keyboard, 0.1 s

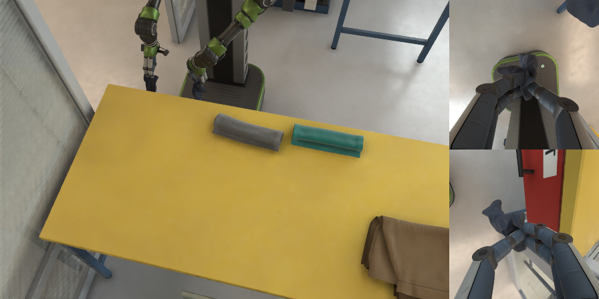R -388 1548 1226, -13 82 -56, -20 -57 -80, 0, tips 0 -7 145, 12 6 147, -12 6 147. L -180 1651 1256, 0 100 0, -86 0 50, 0, tips 0 11 146, 12 -5 147, -12 -5 147. Base. Camera 2328, -3 88 47, 100 3 0

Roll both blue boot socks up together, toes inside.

R> r2 L> r1
